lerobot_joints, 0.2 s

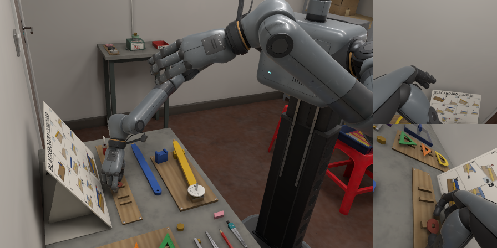R joints 30 46 -45 70 75 -37 -29, 624 -292 12, 0 -1 -100, 78 63 -1, 20, tips 17 21 107, 26 72 109, 6 44 75, -13 40 67. L joints 62 46 -24 86 -97 67 -129, 612 1 558, -10 -76 -64, -99 12 2, 96, tips 17 13 122, 29 -106 124, 6 -107 125, -18 -107 121. Torso joints 754. Camera 1057 527 791, -59 -64 -49, -76 65 6
{"right_j1.pos": 30.4, "right_j2.pos": 45.9, "right_j3.pos": -45.1, "right_j4.pos": 69.6, "right_j5.pos": 75.4, "right_j6.pos": -37.5, "right_j7.pos": -28.6, "right_grip.pos": 21, "right_thumb_x.pos": 17.4, "right_thumb_y.pos": 21.0, "right_thumb_z.pos": 107.5, "right_index_x.pos": 26.2, "right_index_y.pos": 71.7, "right_index_z.pos": 108.7, "right_middle_x.pos": 5.6, "right_middle_y.pos": 44.0, "right_middle_z.pos": 75.0, "right_ring_x.pos": -13.1, "right_ring_y.pos": 40.1, "right_ring_z.pos": 67.0, "left_j1.pos": 62.5, "left_j2.pos": 45.6, "left_j3.pos": -23.7, "left_j4.pos": 86.1, "left_j5.pos": -96.8, "left_j6.pos": 67.2, "left_j7.pos": -128.7, "left_grip.pos": 100, "left_thumb_x.pos": 16.8, "left_thumb_y.pos": 12.6, "left_thumb_z.pos": 122.0, "left_index_x.pos": 29.1, "left_index_y.pos": -105.9, "left_index_z.pos": 123.5, "left_middle_x.pos": 5.6, "left_middle_y.pos": -106.9, "left_middle_z.pos": 124.6, "left_ring_x.pos": -18.0, "left_ring_y.pos": -107.0, "left_ring_z.pos": 121.0, "t1.pos": 754.0}

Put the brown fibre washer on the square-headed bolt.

{"right_j1.pos": 30.2, "right_j2.pos": 46.0, "right_j3.pos": -45.1, "right_j4.pos": 69.7, "right_j5.pos": 75.4, "right_j6.pos": -37.4, "right_j7.pos": -28.6, "right_grip.pos": 19, "right_thumb_x.pos": 17.4, "right_thumb_y.pos": 23.1, "right_thumb_z.pos": 107.5, "right_index_x.pos": 26.2, "right_index_y.pos": 68.8, "right_index_z.pos": 108.8, "right_middle_x.pos": 5.6, "right_middle_y.pos": 44.0, "right_middle_z.pos": 74.4, "right_ring_x.pos": -13.1, "right_ring_y.pos": 40.1, "right_ring_z.pos": 67.1, "left_j1.pos": 62.5, "left_j2.pos": 45.6, "left_j3.pos": -23.7, "left_j4.pos": 86.1, "left_j5.pos": -96.8, "left_j6.pos": 67.2, "left_j7.pos": -128.7, "left_grip.pos": 100, "left_thumb_x.pos": 16.8, "left_thumb_y.pos": 12.6, "left_thumb_z.pos": 122.0, "left_index_x.pos": 29.1, "left_index_y.pos": -105.9, "left_index_z.pos": 123.5, "left_middle_x.pos": 5.6, "left_middle_y.pos": -106.9, "left_middle_z.pos": 124.6, "left_ring_x.pos": -18.0, "left_ring_y.pos": -107.0, "left_ring_z.pos": 121.0, "t1.pos": 754.0}
